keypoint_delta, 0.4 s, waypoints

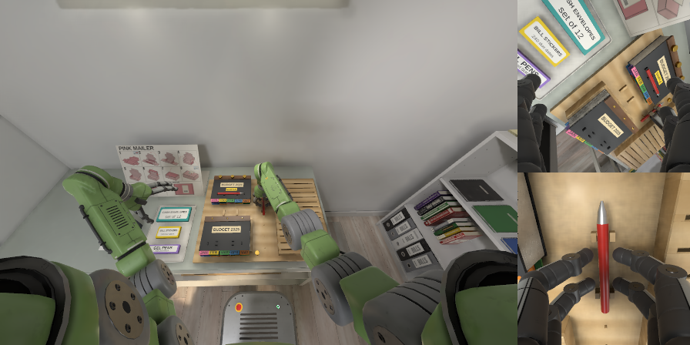R 26 820 466, 0 100 -1, 100 0 2, 19, tips 19 -18 147, 18 17 147, -18 17 147, -18 -18 147. L -387 601 339, 21 93 31, 53 -37 76, 126, tips 18 74 147, 18 -74 147, -18 -74 147, -18 74 147. Base. Camera 865, 0 77 63, 100 0 0

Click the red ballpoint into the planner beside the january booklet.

R501506499503500502494500502t500502500i500499500m500499500r500501500 L499500500 B500500500
